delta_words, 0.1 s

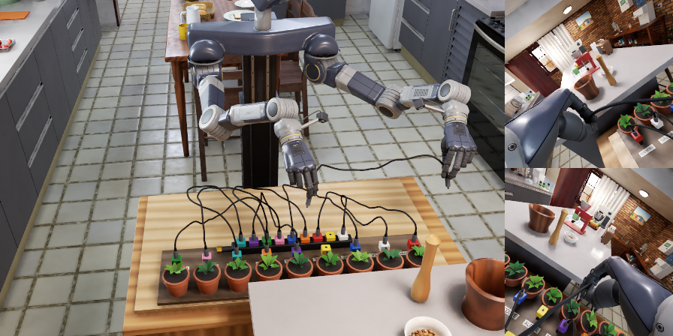R 142 826 1093, 18 95 -24, 17 -27 -95, 0, tips 16 39 125, 24 49 125, 7 55 127, -10 42 58, -22 41 53. L 522 815 1154, -12 94 -31, 3 32 95, 0, tips 15 -37 125, 23 -49 125, 6 -54 126, -10 -43 58, -22 -41 52. Base. Camera 1125, -1 56 83, 100 2 0

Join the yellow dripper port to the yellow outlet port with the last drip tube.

R right 33 down 34 near 1 tipaway 3 ccw 3 tipright 3t500508497i500499500m499495497r500500500l500500500 L left 13 down 16 near 4 tipnear 2 cw 4 tipleft 3t500493498i499503499m500505498r500500500l501500501 B500500500
